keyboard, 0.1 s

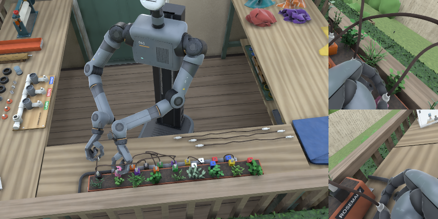R -388 1342 696, 45 52 -73, -89 20 -41, 0, tips 16 35 107, 25 57 109, 6 45 63, -14 44 56. L -269 1289 599, -50 55 -67, -86 -20 47, 0, tips 17 -35 108, 25 -57 109, 6 -45 63, -14 -43 56. Base. Camera 1412, -2 80 61, 100 3 0

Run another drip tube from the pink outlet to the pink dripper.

L> z2 thumb 0 1 0 index 0 -1 0
